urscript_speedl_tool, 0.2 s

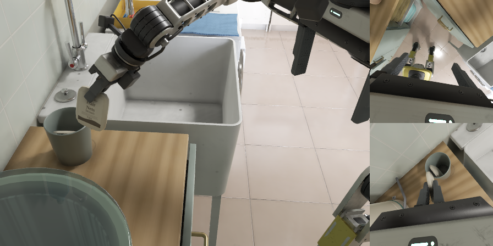R -190 455 651, -63 77 5, 39 26 88, 11. L 194 271 410, 0 100 0, -41 0 91, 110. Camera 668, 1 63 78, 100 -1 0

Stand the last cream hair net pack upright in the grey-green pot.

speedl(in_tool([0.128, 0.020, 0.088, 0.07, -0.29, -0.68]), a=5) # right
rq_move(234) # right
speedl(in_tool([0.000, 0.000, 0.000, 0.00, 0.00, 0.00]), a=5) # left
rq_move(0) # left
